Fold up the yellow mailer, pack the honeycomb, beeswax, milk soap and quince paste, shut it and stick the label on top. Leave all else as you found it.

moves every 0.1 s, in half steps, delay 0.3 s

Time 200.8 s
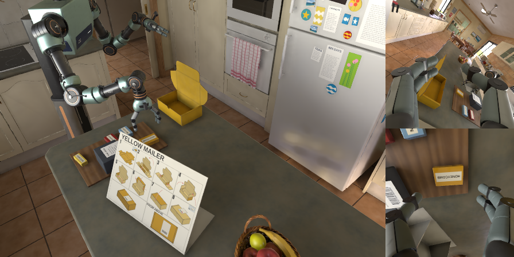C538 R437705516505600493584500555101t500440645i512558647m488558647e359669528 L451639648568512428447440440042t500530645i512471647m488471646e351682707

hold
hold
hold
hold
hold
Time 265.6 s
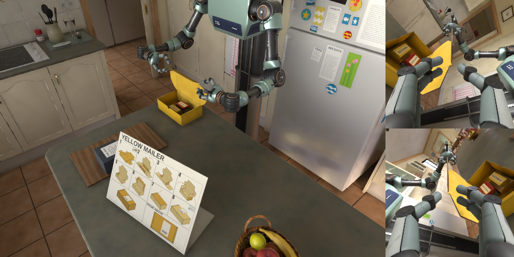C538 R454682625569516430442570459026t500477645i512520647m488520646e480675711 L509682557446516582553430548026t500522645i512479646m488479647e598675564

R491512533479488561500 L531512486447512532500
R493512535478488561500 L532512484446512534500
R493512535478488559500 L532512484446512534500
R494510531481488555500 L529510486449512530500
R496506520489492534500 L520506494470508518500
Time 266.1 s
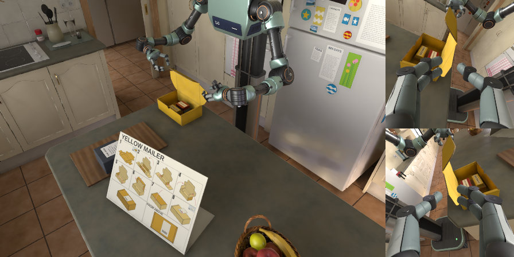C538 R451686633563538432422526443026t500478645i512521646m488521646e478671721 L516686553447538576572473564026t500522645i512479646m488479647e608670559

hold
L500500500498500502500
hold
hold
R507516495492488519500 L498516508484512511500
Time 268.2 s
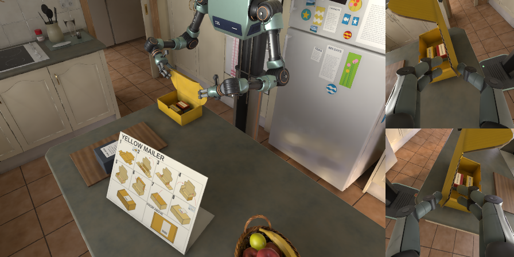C538 R460697624551557436448462424026t500478645i512521646m488521646e488679713 L509697563449558563586538535026t500522645i512479646m488479647e603678571

R483494482476472530500 L480494488476528530500
R477496473476472530500 L469498483476528530500
R480498467476474530500 L462500486476526530500
R488500467476474530500t500501500 L464500495476526530500
R497500467476474530500 L469498504476526530500
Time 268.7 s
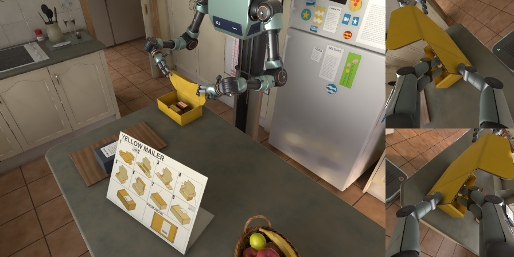C538 R457696620552557436485433427027t500477645i512521647m488521646e486679707 L504696561449558563574567499027t500523645i512479646m488479647e597678571

R505500466474476527500t500501500 L471498512480526531500
R511498467473478521500t500504499i500496499m500497499 L470500518488522530500t500498500i500501500
R515498466472486507500t500508497i500494498m500494498 L469500522500514529500t500497500i500502500m500502500
R517500465475494495500t500510497i500492498m500493498 L469500524509506524500t500493498i500504499m500505499
R515500476483498493500t500505499i500497499m500498500 L480498518509502514500t500493498
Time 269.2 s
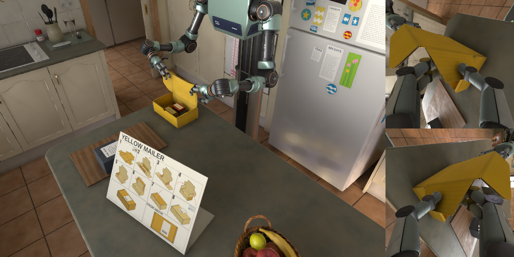C538 R456696612552556436516419443029t500476645i512522647m488521646e486680697 L496696561448556564552580472028t500524646i512478646m488479647e587679573

Lm500503499
Rt500506499i500496499 Lt500492498i500504499
Rt500507499m500497499 Lt500491498i500504499m500503499
R509500494497500495500t500508499i500495499 L496498509505500503500t500490498i500505499m500504499
R506502489500492492500t500509498m500496498 L492500509508508500500
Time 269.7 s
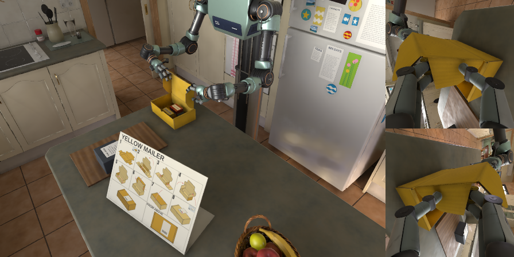C538 R457696607556548432519413455025t500477644i512520646m488518646e487680695 L492696564445548569540587471027t500525645i512479646m488482646e585680574

R503504486500484488500i500494499m500495499 L487502505509516496500t500488497i500506498m500505498
R500506482503482486500 L483504503512518492500
R498506481506484483500 L481506502514518491500
R498508481508484481500 L481508502516516489500t500487496i500507498m500506498
R499508484506486483500 L483508503516514489500t500486496i500509498m500508498
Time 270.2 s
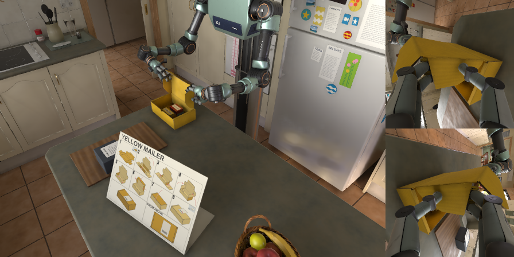C538 R456696606564547440520414454025t500478644i512521646m488518646e482677688 L491696563454548575542586471026t500524645i512480646m488482646e577678571

R503506486502492488500m500496498 L489506506511508494500t500485496
Rt500507498i500494498 Lt500484495i500510497m500509497
Rt500507499 Li500511497m500510497
Rt500508499i500493498m500495499
R509504496497502493500t500511497i500491497m500493498 L498502510506500501500
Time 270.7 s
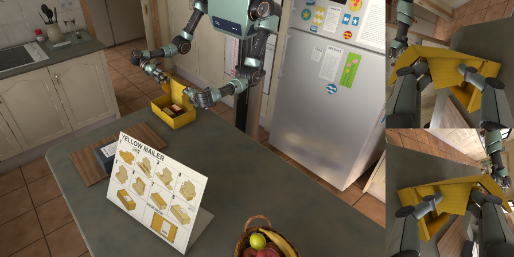C538 R454697603575545450517415450025t500478644i512521646m488519646e476672678 L488697562467545583546584473026t500523645i512479645m488482645e566673567

R504506491503502486500 L491506504513500495500
R497510485510502480500 L484508499519498487500
R493512482513502476500i500491498 L482510498520496482500
R493512482513502476500 L482512498520498482500
R497514485513504476500t500512497i500490498m500492498 L485512501522496482500
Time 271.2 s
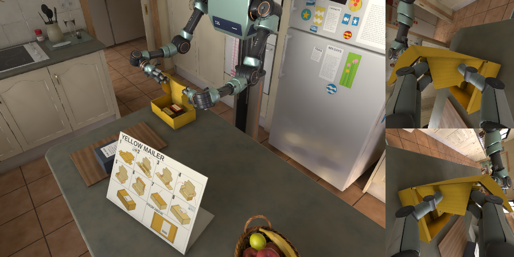C538 R453698602578542453511418444024t500478644i512520646m488518645e474670676 L486698561470542586552582477026t500524645i512479645m488482645e563670566

R500514488513504476500 L489512504522494484500
R504514491513504476500 L491514504520496482500
R506514491513504478500t500511497i500491497m500493498 L493514507520498484500
R507510493507504483500 L496508509516498491500
Rt500510497i500492498m500494498 L498504512509498498500
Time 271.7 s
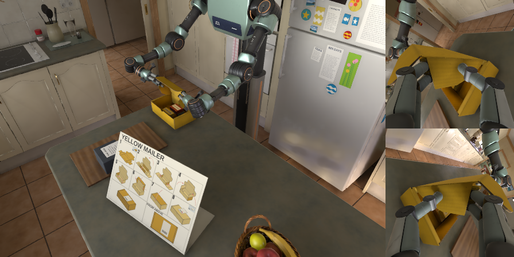C538 R450701600585533458496426433024t500478644i512520646m488518645e466660667 L483701558477535591567573489026t500523645i512479645m488482645e553661560

hold
hold
R522508504505504487500 L510508520511488494500
R530516512513504478500 L519516526519482487500
R534518513517506475500 L523520529522482484500
